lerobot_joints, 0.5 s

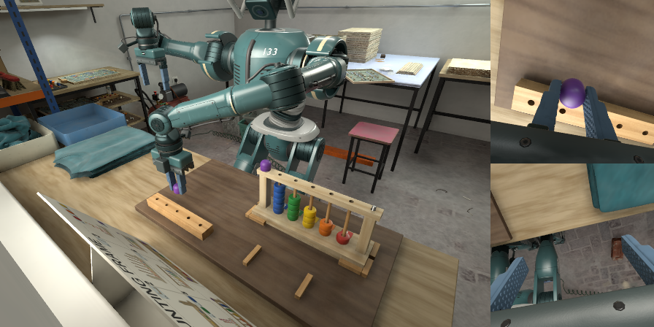R joints 121 82 -89 131 -66 110 -127, 286 -321 281, 0 0 -100, 0 -100 0, 110. L joints 95 7 -110 77 -80 73 73, 489 -7 75, 0 0 -100, -10 100 0, 27. Torso joints 332. Base. Camera 848 534 530, -66 -53 -52, -61 79 -3
{"right_j1.pos": 120.5, "right_j2.pos": 82.0, "right_j3.pos": -89.5, "right_j4.pos": 130.8, "right_j5.pos": -65.6, "right_j6.pos": 110.0, "right_j7.pos": -126.8, "right_grip.pos": 100, "left_j1.pos": 95.4, "left_j2.pos": 7.3, "left_j3.pos": -110.0, "left_j4.pos": 77.1, "left_j5.pos": -80.2, "left_j6.pos": 72.5, "left_j7.pos": 72.9, "left_grip.pos": 24, "t1.pos": 332.3, "forward.pos": 0.0, "left.pos": 0.0, "turn_left.pos": 0.0}

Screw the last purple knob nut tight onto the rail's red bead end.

{"right_j1.pos": 120.4, "right_j2.pos": 82.1, "right_j3.pos": -89.6, "right_j4.pos": 130.9, "right_j5.pos": -65.8, "right_j6.pos": 109.8, "right_j7.pos": -126.9, "right_grip.pos": 100, "left_j1.pos": 104.5, "left_j2.pos": 24.8, "left_j3.pos": -113.0, "left_j4.pos": 95.6, "left_j5.pos": -78.1, "left_j6.pos": 72.7, "left_j7.pos": 98.2, "left_grip.pos": 19, "t1.pos": 334.0, "forward.pos": 0.0, "left.pos": 0.0, "turn_left.pos": 0.0}
